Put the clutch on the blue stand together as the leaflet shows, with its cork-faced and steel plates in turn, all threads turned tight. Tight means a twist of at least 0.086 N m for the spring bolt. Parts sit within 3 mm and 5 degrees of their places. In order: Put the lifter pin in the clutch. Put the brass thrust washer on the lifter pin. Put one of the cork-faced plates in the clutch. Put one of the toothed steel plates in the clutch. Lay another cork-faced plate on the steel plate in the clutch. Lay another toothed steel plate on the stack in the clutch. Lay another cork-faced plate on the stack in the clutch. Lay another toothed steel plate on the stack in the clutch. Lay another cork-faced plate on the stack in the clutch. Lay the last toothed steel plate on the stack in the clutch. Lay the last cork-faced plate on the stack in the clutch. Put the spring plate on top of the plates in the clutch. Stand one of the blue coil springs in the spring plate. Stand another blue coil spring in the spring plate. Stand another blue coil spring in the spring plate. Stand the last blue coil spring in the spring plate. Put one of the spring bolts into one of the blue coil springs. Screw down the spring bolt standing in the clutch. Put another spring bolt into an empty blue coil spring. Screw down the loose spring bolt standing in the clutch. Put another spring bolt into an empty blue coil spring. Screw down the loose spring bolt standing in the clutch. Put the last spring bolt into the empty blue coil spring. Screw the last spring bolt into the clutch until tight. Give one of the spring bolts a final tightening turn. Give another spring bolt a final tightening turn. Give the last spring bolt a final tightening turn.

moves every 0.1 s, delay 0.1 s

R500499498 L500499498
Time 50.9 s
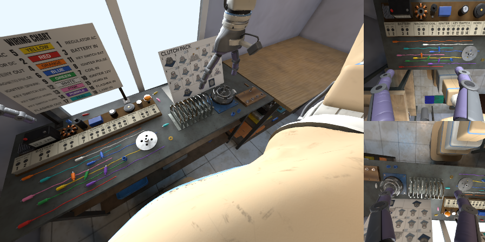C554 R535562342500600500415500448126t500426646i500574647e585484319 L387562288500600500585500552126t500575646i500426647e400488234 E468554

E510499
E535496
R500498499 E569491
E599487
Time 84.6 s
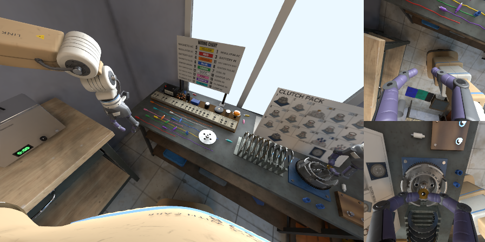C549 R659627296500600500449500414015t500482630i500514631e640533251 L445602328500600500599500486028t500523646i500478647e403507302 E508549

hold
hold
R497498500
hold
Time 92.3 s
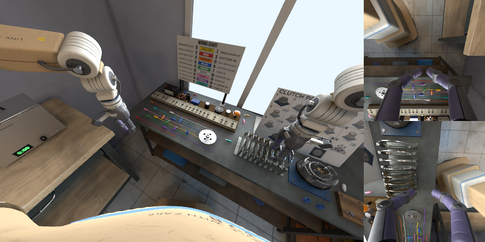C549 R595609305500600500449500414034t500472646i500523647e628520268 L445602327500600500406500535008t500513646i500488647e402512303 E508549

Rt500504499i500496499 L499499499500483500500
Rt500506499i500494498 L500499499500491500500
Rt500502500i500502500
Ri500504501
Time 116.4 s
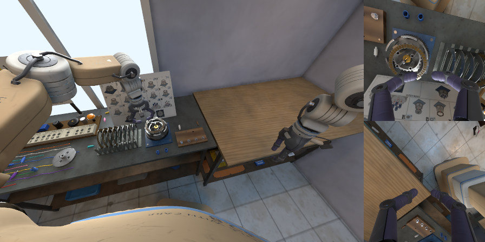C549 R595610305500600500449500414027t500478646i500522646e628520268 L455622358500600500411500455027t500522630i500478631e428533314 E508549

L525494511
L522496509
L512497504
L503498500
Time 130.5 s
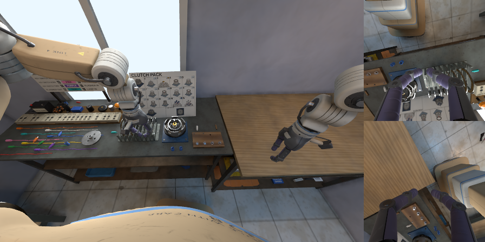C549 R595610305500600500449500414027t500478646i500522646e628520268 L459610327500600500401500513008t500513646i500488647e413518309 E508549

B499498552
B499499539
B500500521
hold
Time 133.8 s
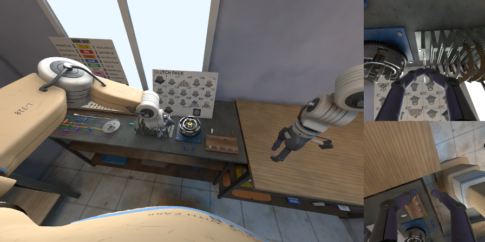C549 R595610305500600500449500414027t500478646i500522646e628520268 L483631361508581558401500515000t500506645i500494646e433539314 E508549

L499498498t500473482i500540469
L499495498
L499491499
L499489499
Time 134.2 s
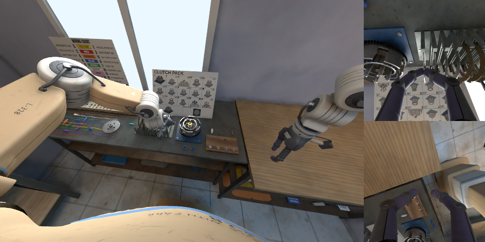C549 R595610305500600500449500414027t500478646i500522646e628520268 L483630360508581558401500515000t500505645i500494646e433538314 E508549

L499487499
L499481498500499499500
L499472498500499497500
L499461497500498493500e485475498
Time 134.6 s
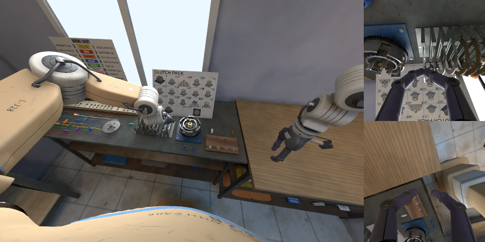C549 R595610305500600500449500414027t500478646i500522646e628520268 L483623360509581559401501514000t500505645i500494646e431533314 E508549

L499455495501497488500
L501467494501496481500
L503486495501495474500
L506498495502494469500
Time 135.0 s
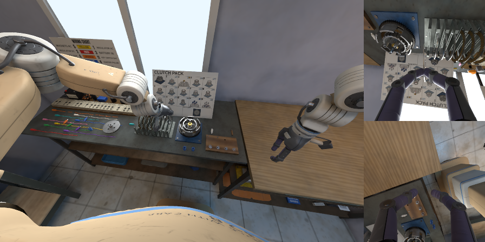C549 R595610305500600500449500414027t500478646i500522646e627520268 L484609359523576560403522510000t500505645i500494646e416529312 E508549

L508504495503494467500e454538486
L509507495503494466500e462544483
L510508494503493466500e472550482
L512509494503493466500e486554483
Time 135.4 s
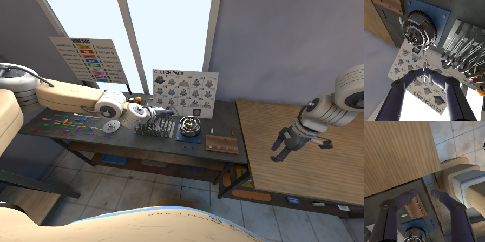C549 R595610305500600500449500414027t500478646i500522646e628520268 L489611357549557565423564502000t500505645i500494646e401546306 E508549

L512511495503493466500e500557484
L514512495504493466500e512560484
L516512494505493466500e524561482
L518513494504493466500e533560479
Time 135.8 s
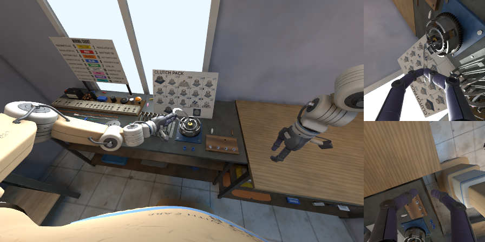C549 R595610305500600500449500414027t500478646i500522646e628520268 L496615356563528573461592498000t500505644i500494646e405569300 E508549

L519515493504493468500e541557475
L520519492503495478500
L519522493502497489500
L512524495
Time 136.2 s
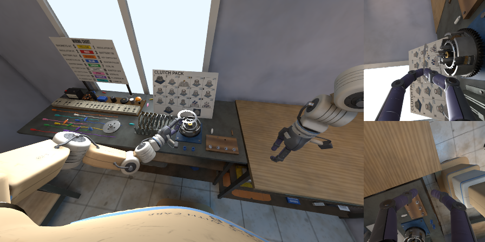C549 R595610305500600500449500414027t500478646i500522646e628520268 L504621354562502578498600500000t500505644i500494646e420588291 E508549

L505522497
L500513498
hold
hold
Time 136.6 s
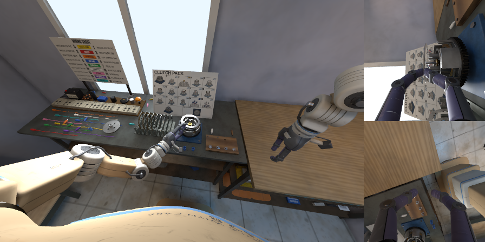C549 R595610305500600500449500414027t500478646i500522646e628520268 L506629353562500579500600500000t500505644i500494646e425592287 E508549

hold
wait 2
L499498500
hold
hold
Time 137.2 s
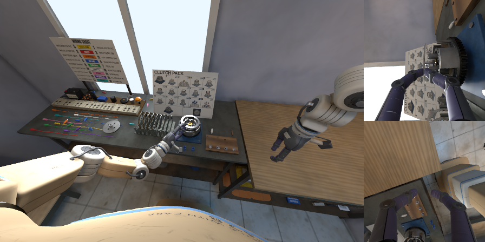C549 R595610305500600500449500414027t500478646i500522646e628520268 L506629353562500579499600500000t500505644i500494646e425592287 E508549

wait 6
L499499500
L499500501501499499500
L499504501
L500508499500499500500
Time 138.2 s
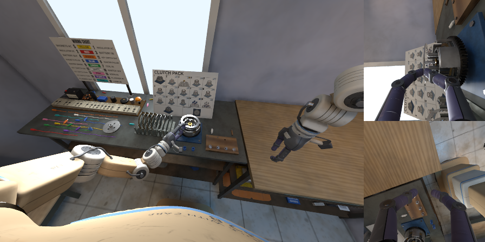C549 R595610305500600500449500414027t500478646i500522646e628520268 L506630354561499579500600501000t500505644i500494646e426593286 E508549

L499509499
L499510499
L499510498
L499509499
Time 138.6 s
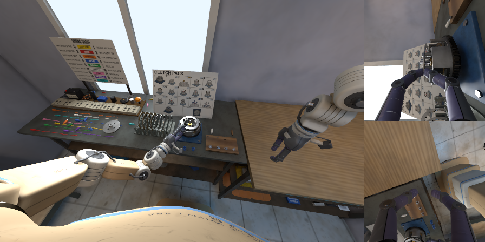C549 R595610305500600500449500414027t500478646i500522646e628520268 L506634354561500579500600500000t500505644i500494646e430596283 E508549

L499509499
L499508500
L499506499t500475484i500541468
Lt500477486
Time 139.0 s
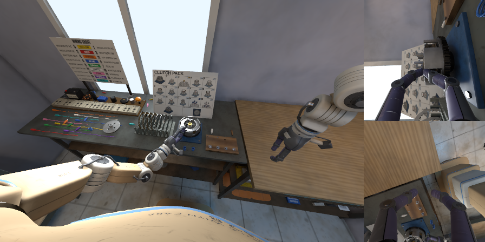C549 R595610306500600500449500414027t500478646i500522646e628520269 L506637354561499580500600501000t500503643i500493646e433597281 E508549

Li500542466
hold
Lt500482490i500535477
L498499499t500494497i500513494
L498499498t500501500i500499500
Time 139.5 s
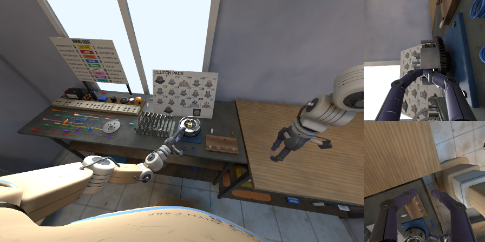C549 R595610306500600500449500414027t500478646i500522646e627520269 L506639354561500580500600500000t500504644i500493646e433598281 E508549

L496499496t500503500i500497500
L494500493i500497500
L489500487i500499499
L484497482500501501500t500502500e480497504
